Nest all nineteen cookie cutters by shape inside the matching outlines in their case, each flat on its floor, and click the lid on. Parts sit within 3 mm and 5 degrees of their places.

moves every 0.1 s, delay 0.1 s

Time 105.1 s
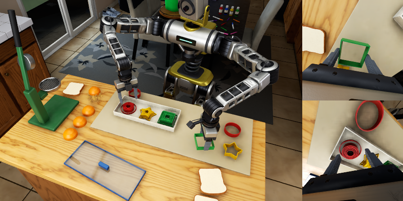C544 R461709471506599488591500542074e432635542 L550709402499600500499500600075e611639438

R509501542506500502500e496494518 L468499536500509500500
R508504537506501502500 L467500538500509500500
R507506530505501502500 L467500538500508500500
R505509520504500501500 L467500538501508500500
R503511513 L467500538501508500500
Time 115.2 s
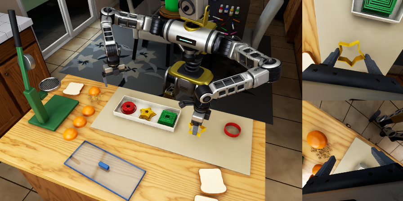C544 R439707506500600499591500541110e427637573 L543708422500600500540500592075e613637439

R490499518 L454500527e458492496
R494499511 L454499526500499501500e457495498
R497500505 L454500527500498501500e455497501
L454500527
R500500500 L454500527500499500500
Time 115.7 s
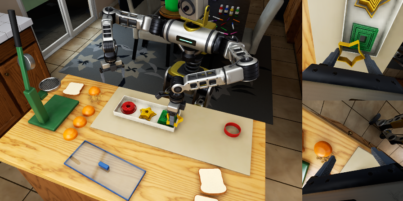C544 R435707513500600500591500542110e428640584 L517708437500600500538500593075e589634437

L454500527500499500500
L455500526500499501500
L458500525500499501500
L465501521500499501500
L473502516
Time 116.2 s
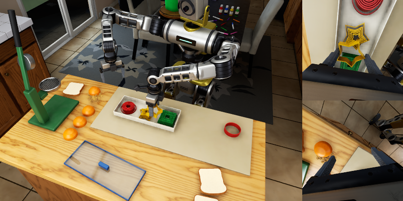C544 R435707513500600500591500542110e428640584 L495708450500600500536500593075e565636442

L482502510
L489503506500499500500
L495504503
L499504501
L500504499
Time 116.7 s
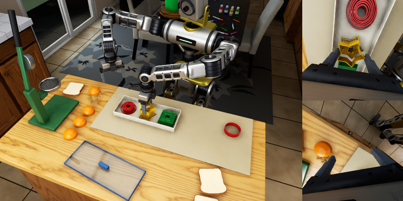C544 R435707513500600500591500542110e428640584 L486709456500600500535500594075e555638447

L500504499
hold
L500501500
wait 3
L500501501
L501503501
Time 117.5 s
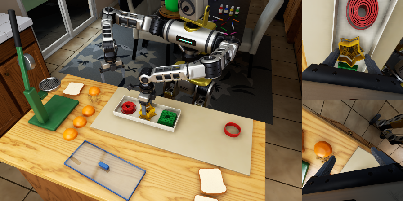C544 R435707513500600500591500542110e428640584 L486711456500600500535500594075e555639447

L501505501500501500500
L500507500
L500509500
L500510500
L500509500
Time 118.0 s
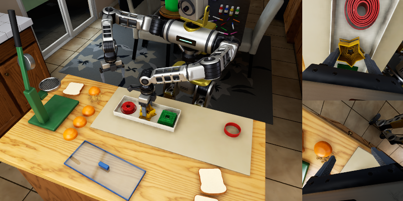C544 R435707513500600500591500542110e428640584 L486714456500600500536500593075e555640446

L500508500
L500506500
L500505500500500500510
L500503500500500500507
hold
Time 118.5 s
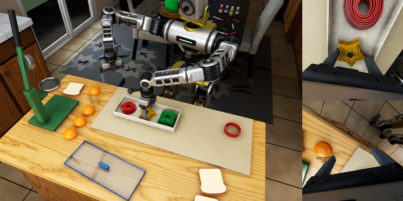C544 R435707513500600500591500542110e428640584 L486718456500600500536500593079e554643446

hold
L500499500
L500494500
L500487500
L500479500e502486501
L501476500e503484501
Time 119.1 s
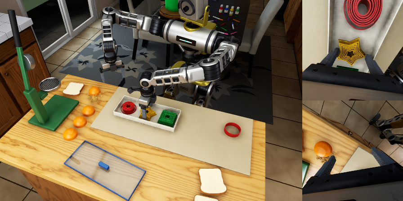C544 R435707513500600500591500542110e428640584 L486716456500600500536500593082e555641446

L506484498500499500500
L513493496500498501503
R500500500 L523498493501498502500
L533499491501497502503
L542500489501497502500
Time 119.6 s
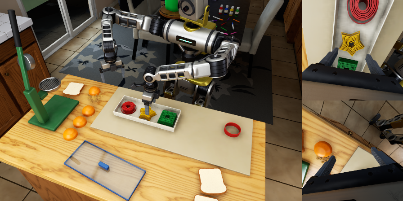C544 R435707513500600500591500542110e428640584 L492708454498600501534500594085e562636444

L547500487501497502500
L549500486501497501500
L549500486501497501500e551495494
L550500486501496502500
L550500487501496502500
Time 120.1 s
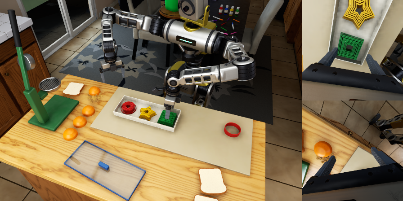C544 R435707513500600500591500542110e428640584 L517708447494600502528500596088e589633437

L550500487500497501500
L549500486500497501500
L549500486501497502500
L550500486501497502500
L550500486500497501500e550511523
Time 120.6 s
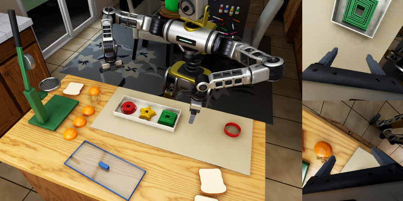C544 R435707513500600500591500542110e428640584 L542708440490600502522500598088e620637441

L549500486500496501500
L549500486501496501500
L549501486501497502500
L548501486500497502500
L545501487500497501500
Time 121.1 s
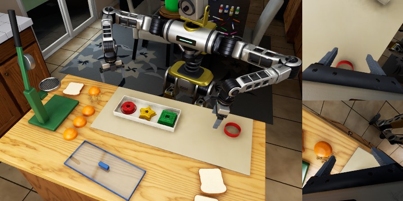C544 R435707513500600500591500542110e428640584 L572708432486599502515500599088e647646457

L537503489500497501500
L529507491500497501500
L520510494
L512510496500499500500
L506508498500499500500
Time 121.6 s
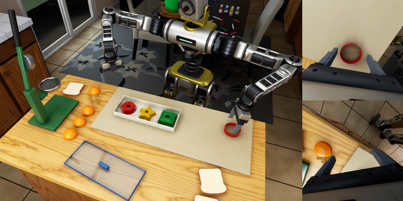C544 R435707513500600500591500542110e428640584 L591711427483598502510500599088e657654470

L501505500
hold
hold
L500500500
hold
hold
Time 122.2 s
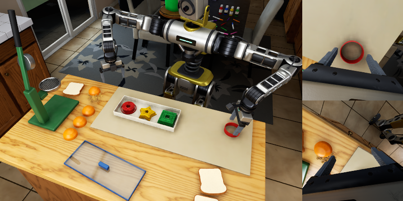C544 R435707513500600500591500542110e428640584 L592713426483598501510500600088e658655471

L500503499
L501506499
L501509499
L500511500
L500509500
L500506500
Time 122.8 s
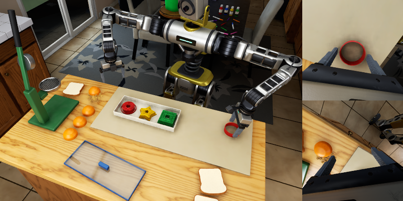C544 R435707513500600500591500542110e428640584 L592717426483598502510500600088e657654470

L500503500
hold
hold
L500500500500500500479
hold
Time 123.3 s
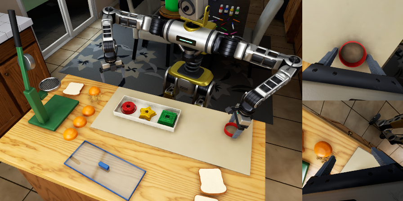C544 R435707513500600500591500542110e428640584 L592719426483599501510500600088e657654470

hold
hold
L500497500
L500491500
L500484500
L500479500
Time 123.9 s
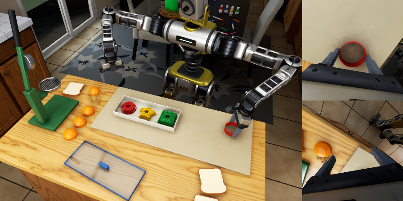C544 R435707513500600500591500542110e428640584 L592717426483598501510500600078e657654470

L497480501
L490485503
L481490505
L471494508
L461497511
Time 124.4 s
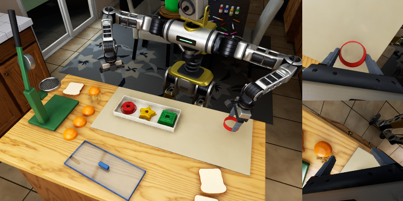C544 R435707513500600500591500542110e428640584 L588708427483599501510500600078e656653468

L454499514
L450500515e468479468
L448500515
L449499515
L449500516
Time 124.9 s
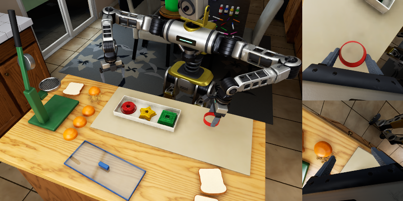C544 R435707513500600500591500542110e428640584 L566707434483599501510500600078e641643452

L449500515
L448500515e449485479
L448500515
L448499514
L449499514
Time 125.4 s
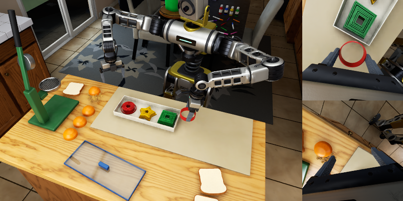C544 R435707513500600500591500542110e428640584 L534707443483599502510500600078e613635439

L449500515
L449500515
L449500515e448498504
L449500515e448499508
L449499515
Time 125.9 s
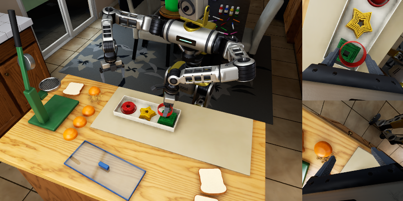C544 R435707513500600500591500542110e428640584 L509707451483599502510500600078e583634437

L449499514
L449500514
L449500514
L451500514
L457500512
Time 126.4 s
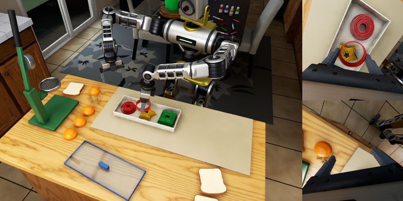C544 R435707513500600500591500542110e428640584 L478707460483599502510499600078e556638446

L466501509
L475502506
L483503503
L491503502
L497504500
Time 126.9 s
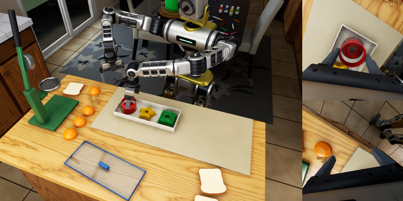C544 R435707513500600500591500542110e428640584 L460708465483599502510500600078e541643457

L500504499
L500504499
L500503500
L500502500
hold
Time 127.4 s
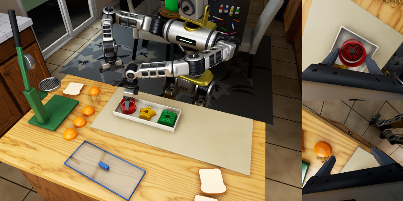C544 R435707513500600500591500542110e428640584 L459710465483598502510500600078e540644458

hold
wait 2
L500501501
L500503501
L500505501
L500507500
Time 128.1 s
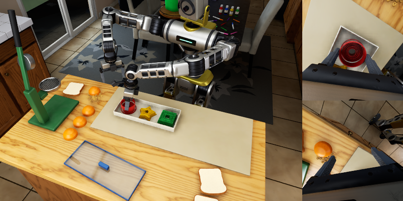C544 R435707513500600500591500542110e428640584 L459711465483598502510500600078e540645458

L500509500
L500510500
L500509500
L500507500
L500506500
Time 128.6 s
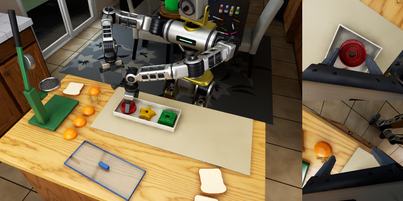C544 R435707513500600500591500542110e428640584 L459716465483599502510500600078e539647458

L500506500500500500510
L500504500500500500506
hold
hold
L500498500
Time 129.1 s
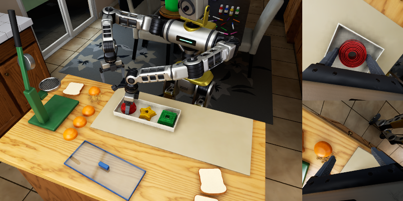C544 R435707513500600500591500542110e428640584 L459718465483598502510500600084e539648458

L500493500
L500486500
L500480500
L501477500500501500500
L505485497500504499500
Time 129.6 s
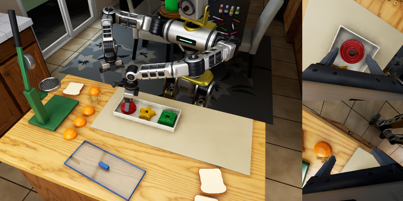C544 R435707513500600500591500542110e428640584 L459711465483598502510500600084e540645458

L510495493500507498491
L518499486499512496500
L525498481499517495489
L532498476499518495500
L536498473498518495500
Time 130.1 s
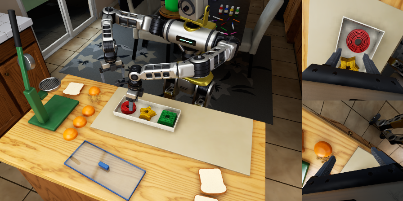C544 R435707513500600500591500542110e428640584 L469708458489599503531500595066e545643454

L537498472498519495500e525492483
L535498474498518495500
L529498478498516496500
L523499482498514497500
L516499487498510497500
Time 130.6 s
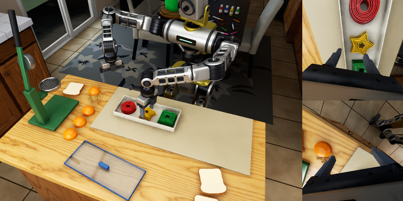C544 R435707513500600500591500542110e428640584 L487707445498600501560500580066e558640445

L509499493499506498500
L504499497499503499500
hold
L500500500500500500500
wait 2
B500500494
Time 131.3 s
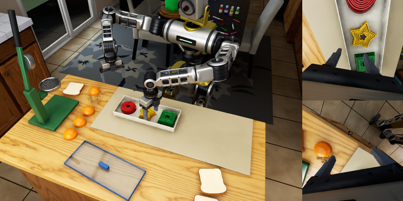C544 R435707513500600500591500542110e428640584 L491707442500600500567500574066e562639443

B500500483
B500500470
R499500501 L499500501 B500500459
B500500449
R500500501 L499500500 B500500440
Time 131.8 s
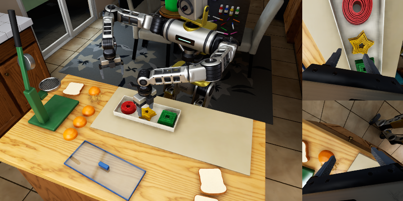C544 R433707521500600500593500536110e431640594 L484707446500600500572500570066e553639443

L499500500 B500500433
R500500501 B500500429
R500500501 B500500426
B500500424
B500500425
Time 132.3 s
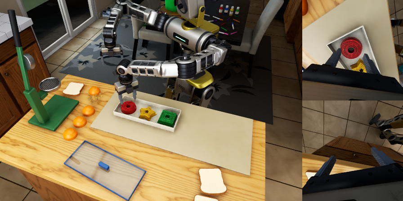C544 R430707555500600500600500509110e447640625 L458707469500600500588500548066e525639447

B500500428
B500500433
B500500440
B500500449
R500500499 B500500459
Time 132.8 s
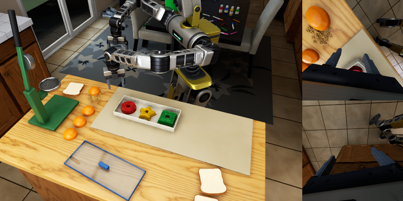C544 R436707588500600500598500482110e470640650 L440707498500600500597500523066e499639458

B500500470
L500500499 B500500482
B500500493
R499500499 L501500498
hold
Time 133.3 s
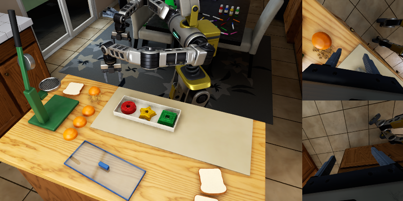C544 R440707599500600500596500472110e481640658 L435707509500600500599500513066e490639464

L500500500
hold
hold
hold
L500499493499501500500
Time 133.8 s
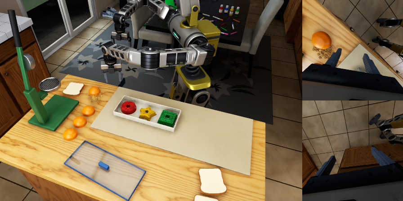C544 R440707599500600500596500472110e480640658 L436707509500600500599500513066e490639463

L501499484497503500500
L501498472496505500500
L502499463495507499500
L502499453494507499500
L502500446494507500500
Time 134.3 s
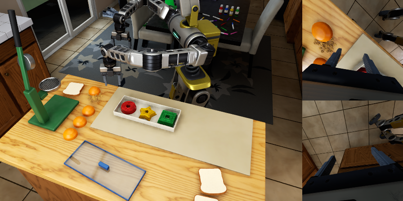C544 R440707599500600500596500472110e480640658 L436706498500600494600500506066e493638458

L502500443494507500500
L502500443494507500500
L501499444494507500500
L501499444494507500500
L502500443494507501500e516497483
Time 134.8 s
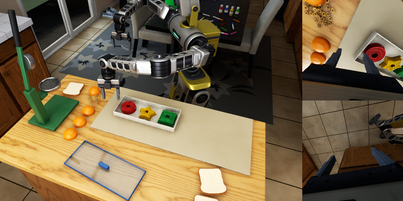C544 R440707599500600500596500472110e480640658 L437706467498599483600500492066e502638446

L502500444494507501500
L502499444494507501500
L501499443494507501500
L501500444494507501500
L501500444494507502500
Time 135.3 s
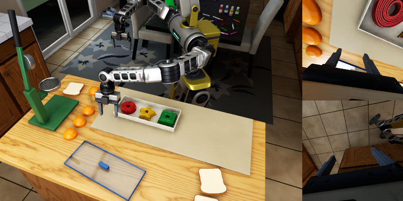C544 R440707599500600500596500472110e480640658 L438706436494596473598500478066e511638437

L501499444493507502500
L501499444494507502500
L501500444494507502500
L501500444494507502500
L501500447494507502500
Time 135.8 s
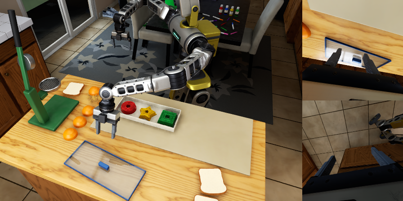C544 R440707599500600500596500472110e480640658 L439706404487592464594500465066e516642432

L500501450494507503500
L499504458495506503500
L500508467496505502500
L499512479497504502500
L499514487497503502500
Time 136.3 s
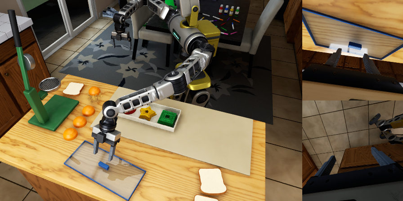C544 R440707599500600500596500472110e480640658 L439708379479588457589500454066e516648431

L499511494
L500506498
hold
hold
L500500500
hold
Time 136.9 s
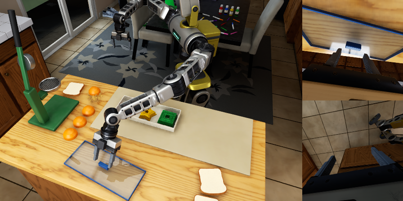C544 R440707599500600500596500472110e480640658 L439712376476586456588500452066e516651431

hold
L500504500
L500509501
L500513501
L500514500
L500511500
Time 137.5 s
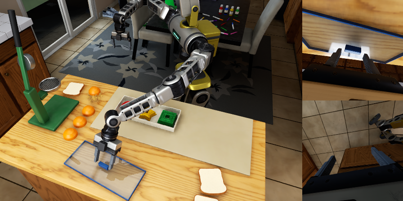C544 R440707599500600500596500472110e480640658 L439716376476586456588500452066e515652432

L500508500
hold
hold
L500500500501500499473
hold
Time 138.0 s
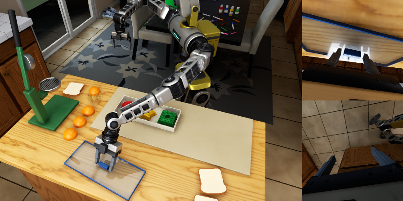C544 R440707599500600500596500472110e480640658 L439719376476586456588500452066e515654432

L500501501500500500500
L500500500
hold
hold
L500498500
L500491500
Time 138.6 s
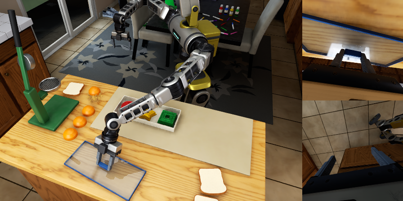C544 R440707599500600500596500472110e480640658 L439719376476587456588500452049e514655433

L500482500
L500472500
L500467501
L503473506e509481494
L508483512500499500500e516481491
